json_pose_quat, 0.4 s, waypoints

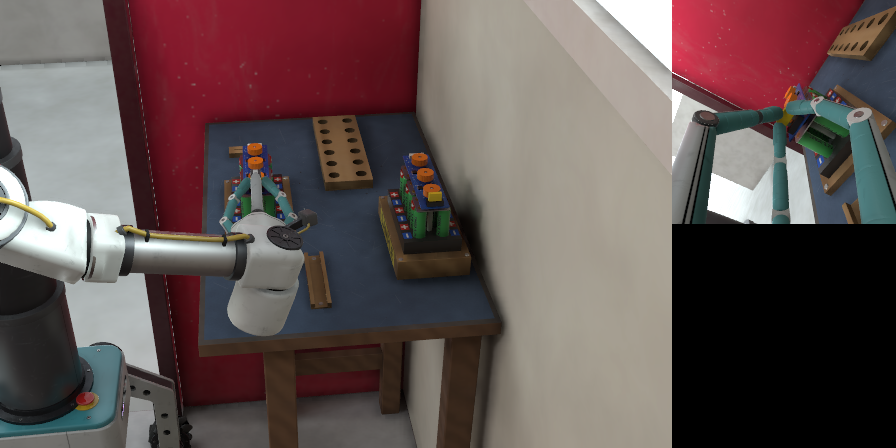R 432 -108 100, 3 100 2, 1 2 -100, 10, tips 0 -8 199, 12 2 199, -13 2 199. Camera 410 -1320 804, 10 83 -55, 99 -12 -1
{"arm": {"position": [0.432, -0.108, 0.100], "rotation": [0.715, -0.699, 0.008, -0.012], "gripper": 0.010, "thumb": [0.000, -0.008, 0.199], "index": [0.012, 0.002, 0.199], "middle": [-0.013, 0.002, 0.199]}}

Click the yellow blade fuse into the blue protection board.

{"arm": {"position": [0.431, -0.109, 0.090], "rotation": [0.711, -0.703, 0.009, -0.010], "gripper": 0.040, "thumb": [0.000, 0.022, 0.185], "index": [-0.027, -0.011, 0.179], "middle": [0.026, -0.011, 0.180]}}
